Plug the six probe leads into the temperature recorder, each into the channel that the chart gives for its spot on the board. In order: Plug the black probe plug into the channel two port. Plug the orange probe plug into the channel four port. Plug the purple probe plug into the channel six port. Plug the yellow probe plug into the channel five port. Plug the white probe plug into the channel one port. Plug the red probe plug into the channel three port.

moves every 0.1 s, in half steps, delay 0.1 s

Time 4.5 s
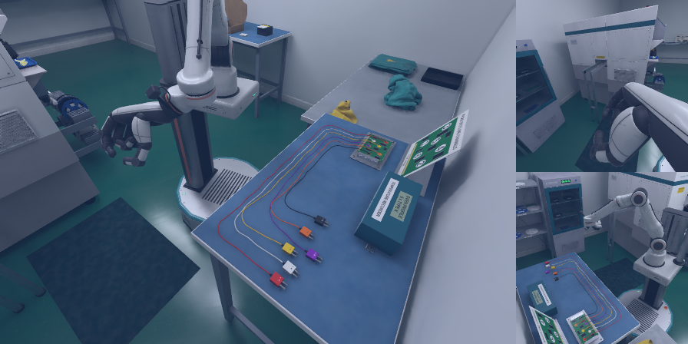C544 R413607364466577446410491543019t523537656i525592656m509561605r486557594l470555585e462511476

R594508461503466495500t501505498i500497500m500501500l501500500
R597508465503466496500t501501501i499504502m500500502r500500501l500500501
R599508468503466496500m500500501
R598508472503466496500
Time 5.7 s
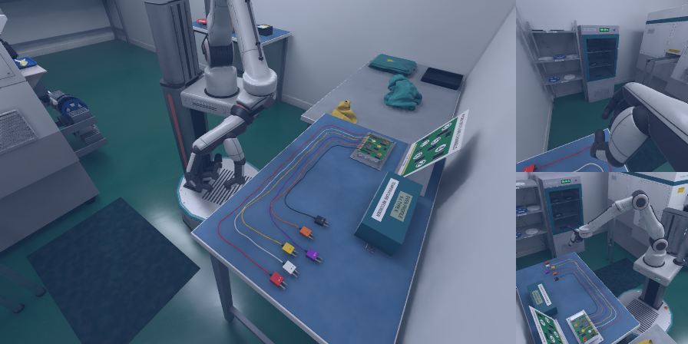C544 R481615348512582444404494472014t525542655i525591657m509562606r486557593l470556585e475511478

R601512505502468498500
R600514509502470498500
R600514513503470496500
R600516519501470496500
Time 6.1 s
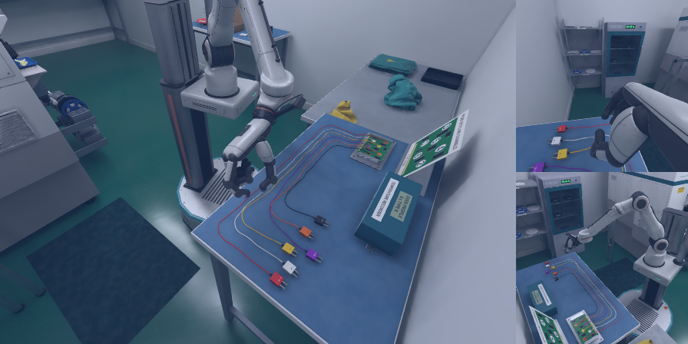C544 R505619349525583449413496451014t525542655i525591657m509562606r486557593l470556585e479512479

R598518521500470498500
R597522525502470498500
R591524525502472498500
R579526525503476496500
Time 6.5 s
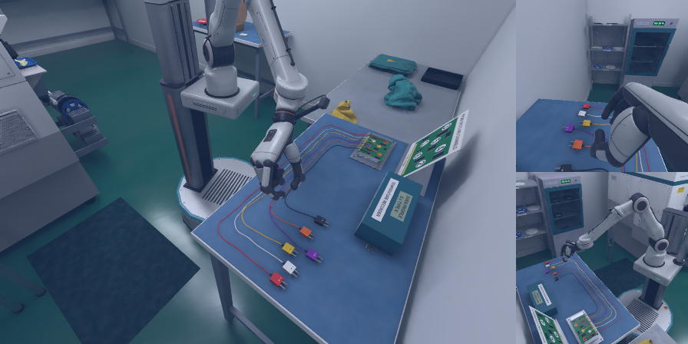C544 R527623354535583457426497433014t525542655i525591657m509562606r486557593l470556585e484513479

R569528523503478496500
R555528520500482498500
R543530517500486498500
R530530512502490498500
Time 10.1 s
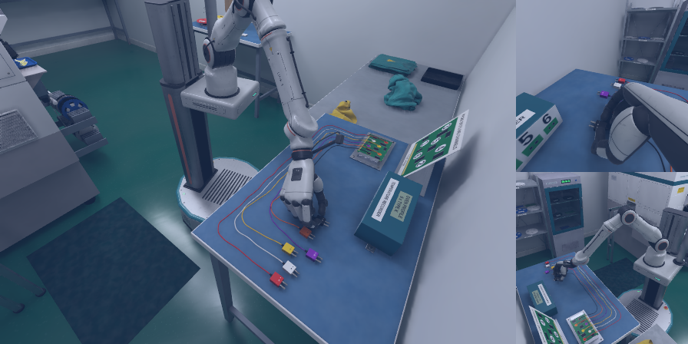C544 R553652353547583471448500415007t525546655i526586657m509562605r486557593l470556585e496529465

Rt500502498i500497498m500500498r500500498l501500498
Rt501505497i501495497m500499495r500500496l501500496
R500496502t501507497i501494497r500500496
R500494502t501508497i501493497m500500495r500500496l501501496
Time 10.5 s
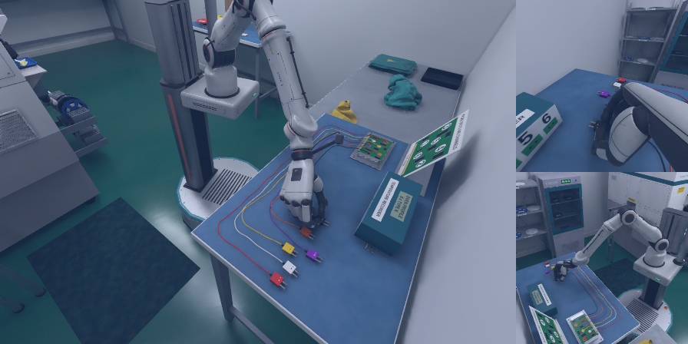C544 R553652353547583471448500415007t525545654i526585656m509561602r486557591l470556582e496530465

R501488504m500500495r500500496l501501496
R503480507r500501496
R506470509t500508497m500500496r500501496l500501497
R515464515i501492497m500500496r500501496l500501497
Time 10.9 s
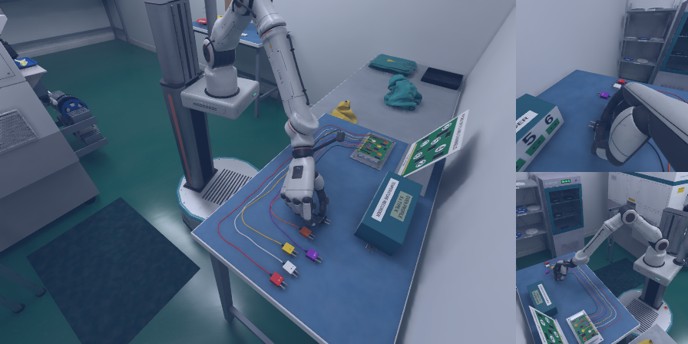C544 R553649354547583471448500415007t525545654i525586657m509561597r486557586l470557578e496528466

R525462526
R539464537m500500496r500501496l500501497
R551472550500502500500
R563484560500504500500m500501497r499502498l500501498
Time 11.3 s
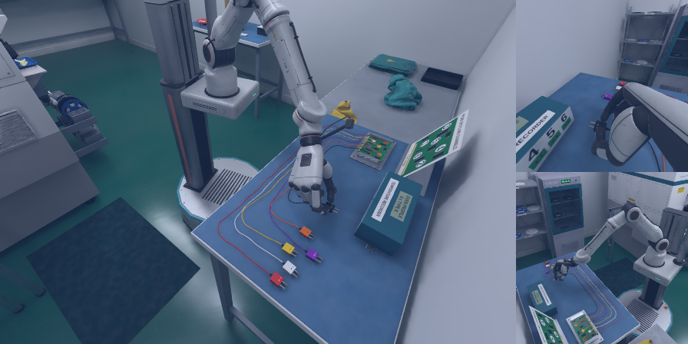C544 R560642360547583471447500415007t524545654i525585657m509562592r486558581l469558574e497524471

R571492568500504498500
R575496571500504498500m500502498r499502499l500501499
R575496571500504500500
R573498569500504500500
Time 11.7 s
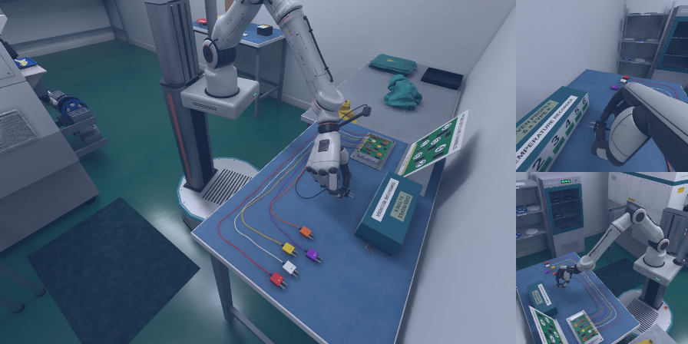C544 R573640373547583469445500417008t524545654i525585657m509563589r486560580l469559573e503523478

R568498563500504498500
R559504551500504498500
R551512537500504498500
R542520523500504498500
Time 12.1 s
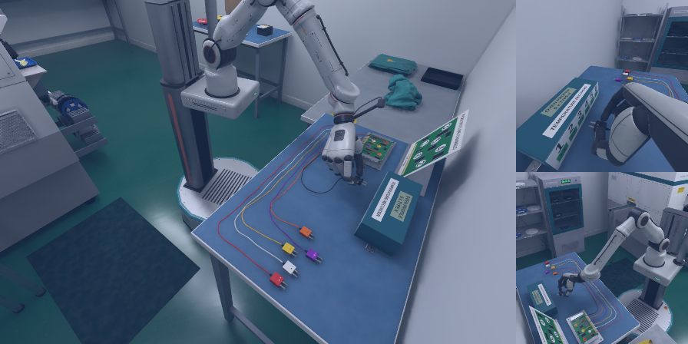C544 R590641387546582466441500419008t524545654i525585657m509564589r485560580l469560572e511525484

R531524509
R518522500
R509516498
R502506498
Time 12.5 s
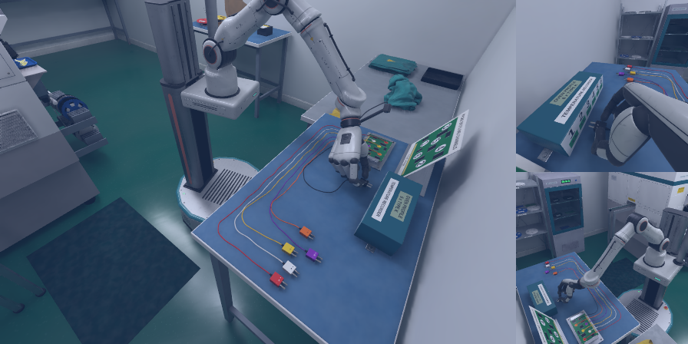C544 R596646389546582466440500420008t524545654i525585657m509564589r485560580l469560572e517530484

R500500500
hold
hold
R506496493500502500500t500507498r500501499
R513494486
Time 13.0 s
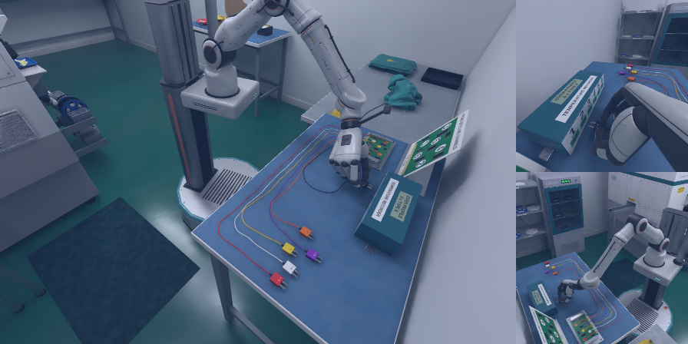C544 R597647388546582466440501420008t524545654i525585657m509564589r485560580l469560572e518531484

R515496487t500506498i501493496
R510498492
R509496494t501506498i501495497
R509496494t501508497i501493497m500500501r500500501l501499501
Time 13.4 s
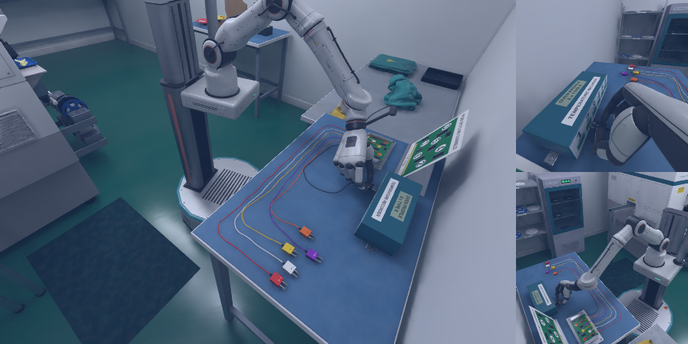C544 R600647386545582466439501421008t524545655i525585656m509564589r486561579l469560572e519534483

Rt502514494i502488494m500500503r500499502l501499502
R502498498t503520491i504483491m500500502r500500501l501499501
R502498498
R505498497t503521491i503482491m500500499r500501499l500500499
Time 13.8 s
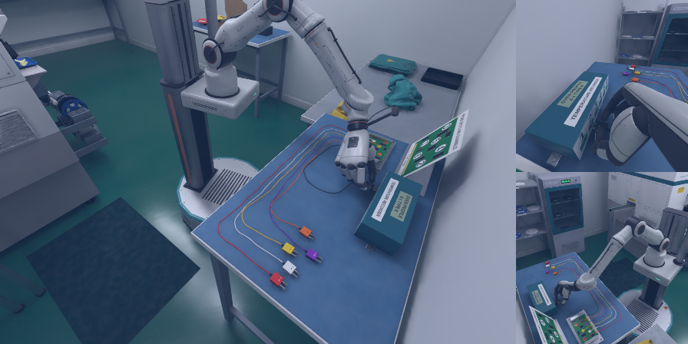C544 R601646385545582466439501421008t524545655i527585656m509564591r486560581l469559573e520535482

Rm500500498
R507498497r499501499
R507498495
hold
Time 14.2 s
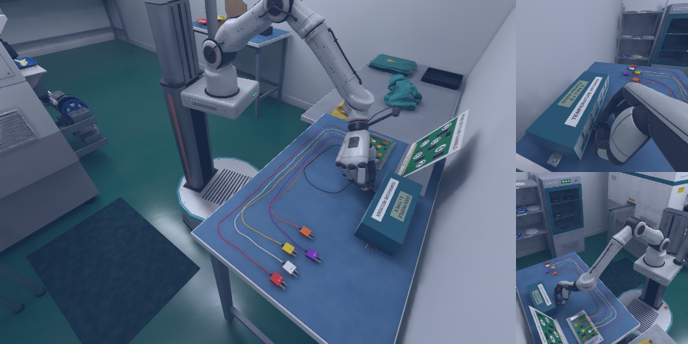C544 R601647385545582466439501421008t522545656i525585657m509564589r486561580l468559573e520535482

R505500497
R500498498t502511495i502490496r500500499l501501500
hold
Rt499496504i499502505m500498517r501496514l502496512
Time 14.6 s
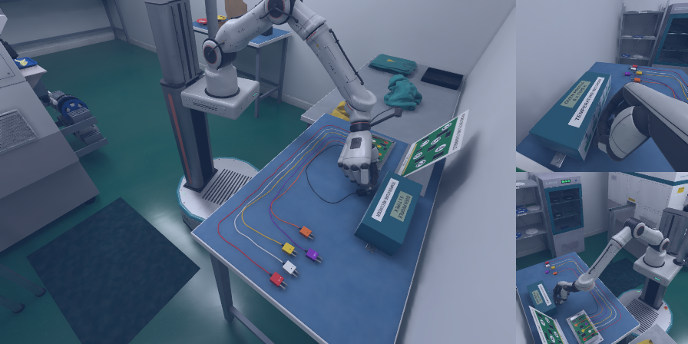C544 R603646384545582466439501421000t525558651i528573652m509564589r485561580l469559572e521536482

Rt499500503i498501504
Rt499501503l501497510
R498498502t500496500i499508501m500501503
R493498505500498500500t500489501i498513500
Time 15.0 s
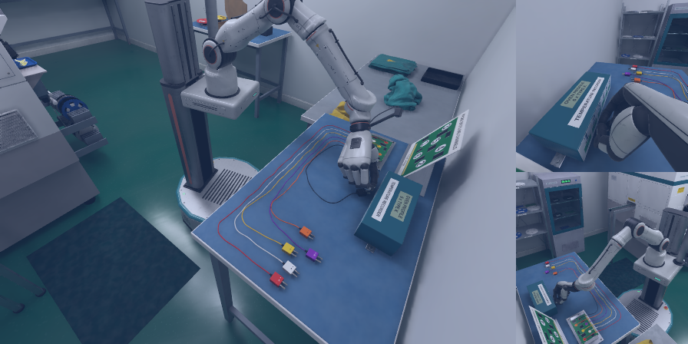C544 R603646384545582466439501421000t524556655i526575657m509561605r486557593l470555584e521536482

R488496508500492500500t500485500i498516500
R480494510500486502500
R469494510501480504500
R458496504501474504500
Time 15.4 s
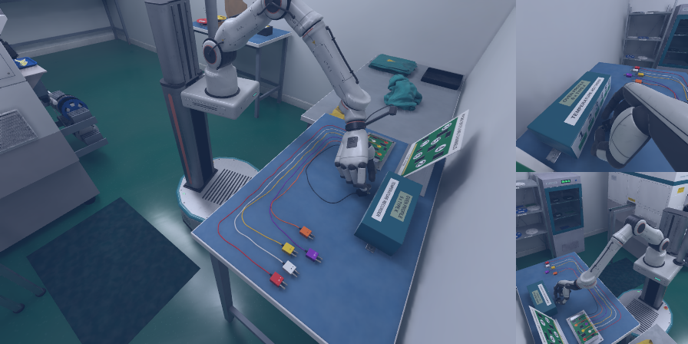C544 R600646386547583469445500416014t524542655i524592656m509562605r486557594l470555585e518533482

R456498497502470502500
R457500489503468505500
R464500486503468505500
R472498488501470504500
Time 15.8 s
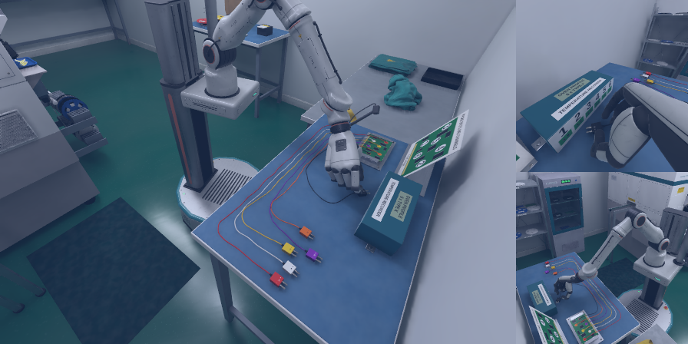C544 R592646385549585480463499407015t524541655i524592657m509562605r486557594l470555585e510526480

R477498491501472504500
R485496495502478502500
R490496498502484502500
hold
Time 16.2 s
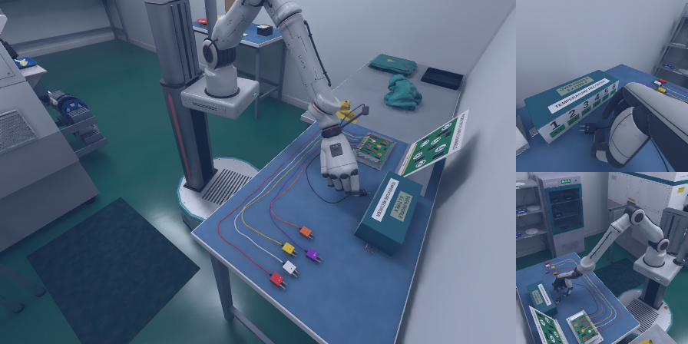C544 R587646383550586492485500401015t524541655i524592657m509562605r486557594l470555585e504524477

R498498502500498500500
hold
hold
R506500499500496500500t500501500i500499500
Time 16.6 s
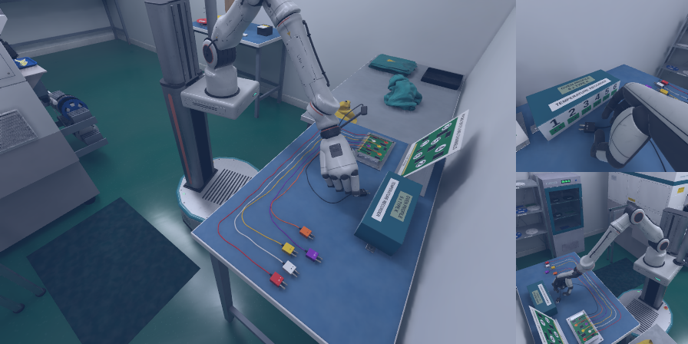C544 R587646383549587494487500401015t524541655i524592657m509562605r486557594l470555585e503524477

R515502499500492500500
R521506498500490500500
R523506499500490500500
R520512500500490500500
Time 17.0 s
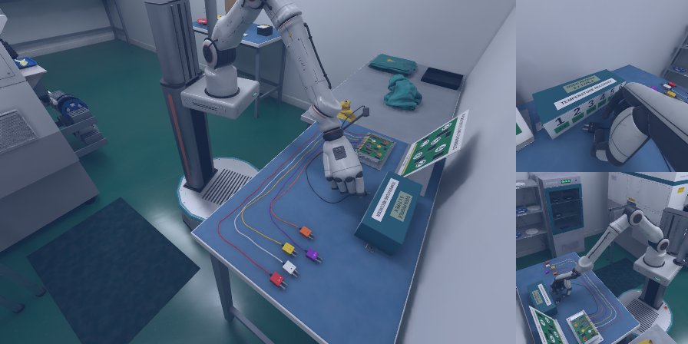C544 R591648383549587497493500400014t524542655i524592657m509562605r486557594l470555585e504525475

R516514499
R508512500500498500500
R504508501t500502500i500497500
R500506500t500504500i500495500
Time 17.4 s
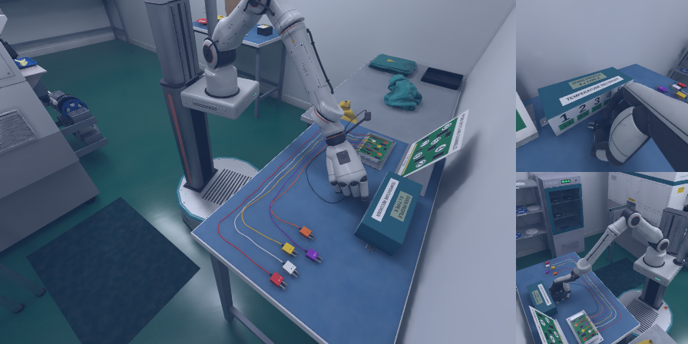C544 R594651383549587499497500400014t524542655i524592657m509562605r486557594l470555585e506529473

R500504502
Rt500504500i501495500
Ri501495500
Rt500502500i501495500
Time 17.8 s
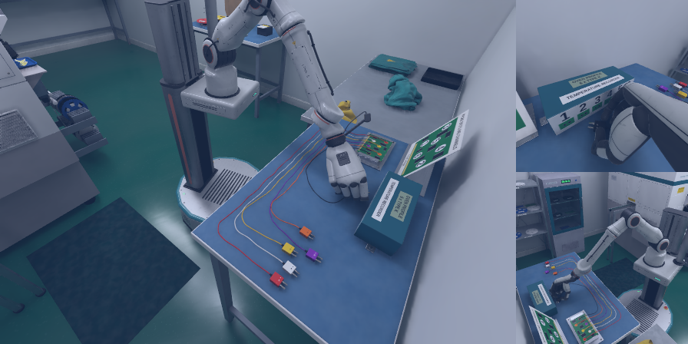C544 R594652383549587499497500400007t524546655i525587657m509562605r486557594l470555585e506529473

Rt500500498i500498498
Rt501503497i501496497m500500497r500500497l500501497
R500498502500506498500t501506496i501494496m500499495r500500496l501500496
R501496504498516498500t501507497r500500496l501501496
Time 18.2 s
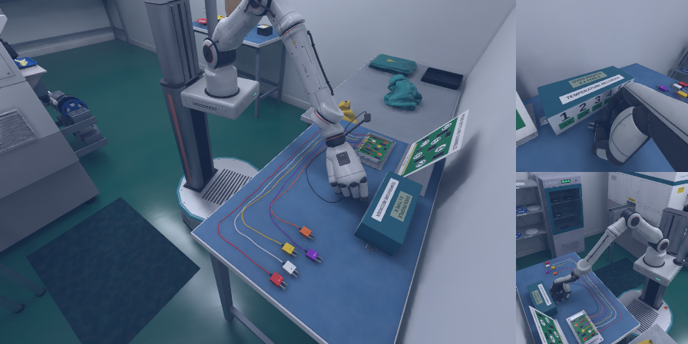C544 R594652383549587499497500400008t525545655i526585656m509562603r486557592l470556583e506529473

R502496509498524500500t500508497i501492497m500500495r500500496l501501496
R504498511500528502500m500500495r500500496l501501496
R505498513500532502500r499500496
R505500517500534500500m500500496r499501496l500501497
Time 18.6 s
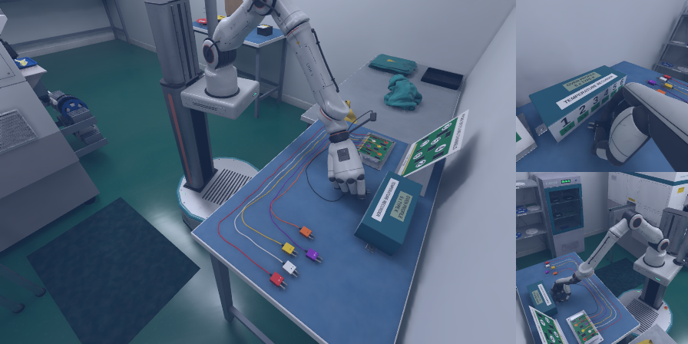C544 R595652384548587489478500402007t525545655i525585657m509561597r486557587l470557578e509529476

R506500520500536500500m500500496r500501496l500501497
R506498518500538502500
R507498516500538502500m500501496r500501497l500501497
R505498513500536500500
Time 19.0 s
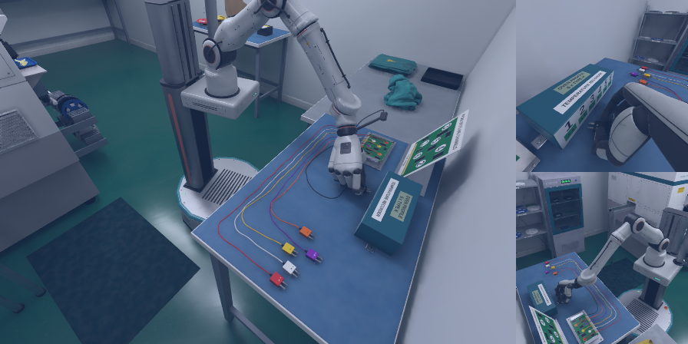C544 R596652387544587476452500412007t525545655i525585657m509561592r486558583l470558575e515532480

R504500511500534500500m500502498r499502498
R504498509500530500500
R503498507500524502500
R501498504500520500500t501506498i501494497m500501499r500501499l500501500
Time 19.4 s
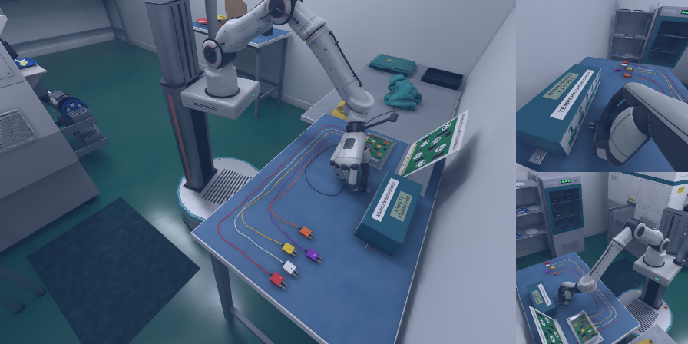C544 R596652388537587466432500426008t525545655i525585657m509563590r486560580l469559573e521537482

Rt500502499i500498499m500500499l500501500
Rt500499500i500501500m500499500r500499500l500499500
Rt500498500i500502500l500499500
Rt500497500i500503500
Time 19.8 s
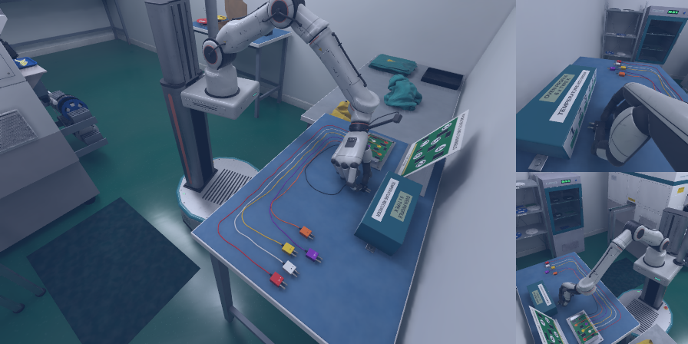C544 R596652388534587464428500431009t525545655i525585657m509563589r486559580l469559573e524539482

Rt500496500i499506500m500499504r500499503l501500502
Rt500498500m500499508r500497504l502497504
Rm500500509r500499508l501498507
Rm499500509l500499504
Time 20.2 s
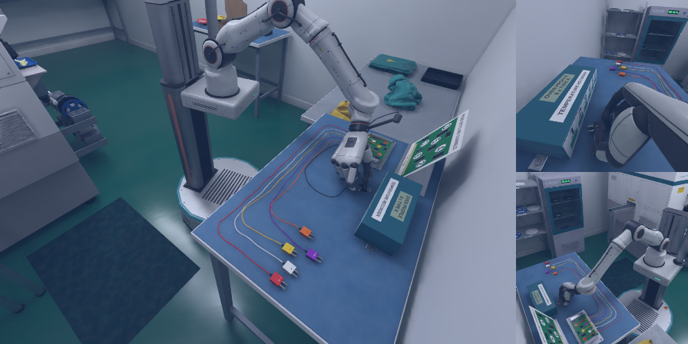C544 R596652388535587464428500431014t524541655i524591657m509562595r486557584l470556576e524539482

Rm499500508r500500504l500500503
Rr500500503l501500502
R498498500498494500500r500500503l501500502
R498498500498488498500r500500503l501500502
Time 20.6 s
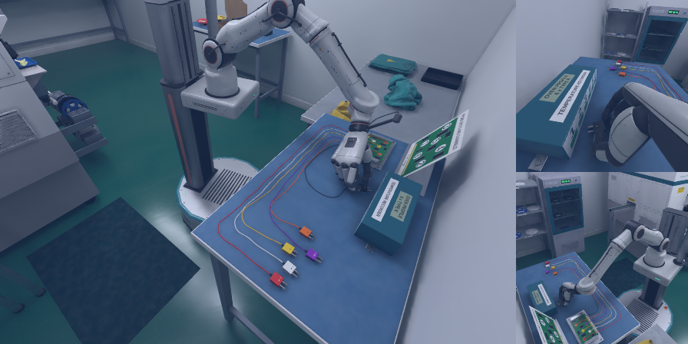C544 R596652388535587464428500431015t524541655i524592657m509561604r486557590l469556580e524539482

R496498501497482495500r500500503l500500502
R496496501495478495500m500500501l500500503
R495496503496484497500
R498498502r500500501
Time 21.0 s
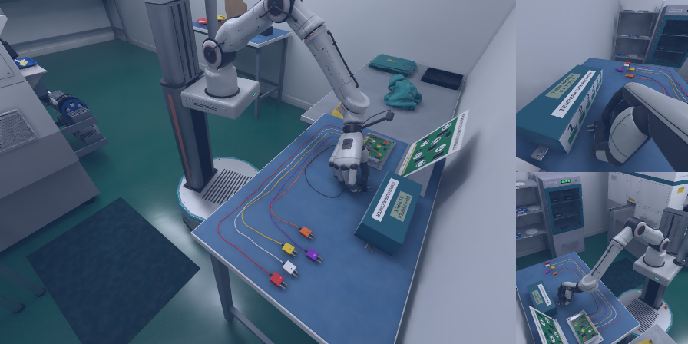C544 R596652388542585467438500421014t525541655i524592657m509561605r486557593l469556583e520535482

Rl501499501
hold
R498498502500498500500
R498498502500492500500
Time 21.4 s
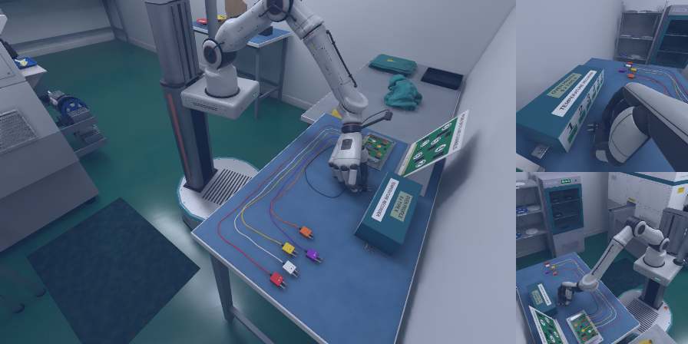C544 R596652388542585468439500421014t525541655i524592657m509561605r486557594l470555585e520535482

R498498500500484500500
R498498498500478498500
R499498496500472498500
R498498498500470500500
